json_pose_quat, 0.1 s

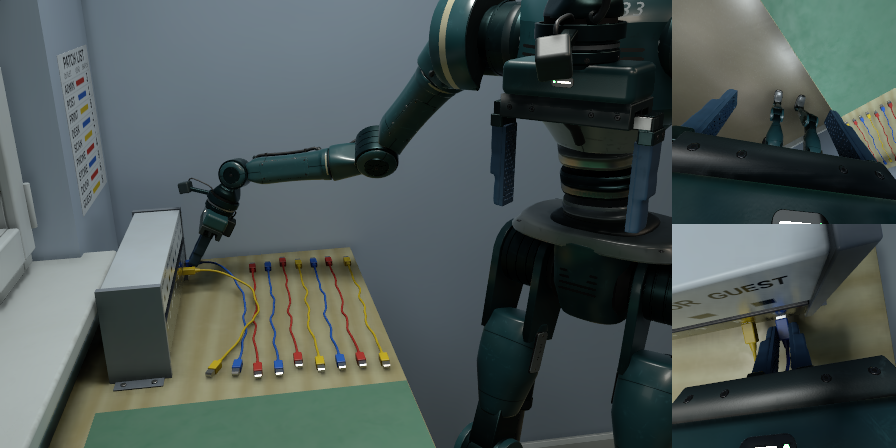R 279 -750 63, 39 -31 -87, -62 -78 0, 14. L 523 182 427, 0 0 -100, 0 -100 0, 110. Base. Camera 1074 430 615, -68 -65 -33, -68 73 -4
{"right": {"position": [0.279, -0.750, 0.063], "rotation": [0.083, 0.912, -0.321, 0.241], "gripper": 0.014}, "left": {"position": [0.523, 0.182, 0.427], "rotation": [0.001, 1.000, 0.000, 0.001], "gripper": 0.110}, "base": [0.000, 0.000, 0.000]}

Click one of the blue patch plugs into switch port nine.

{"right": {"position": [0.290, -0.758, 0.062], "rotation": [0.085, 0.911, -0.320, 0.245], "gripper": 0.000}, "left": {"position": [0.524, 0.181, 0.426], "rotation": [0.000, 1.000, 0.000, 0.000]}}
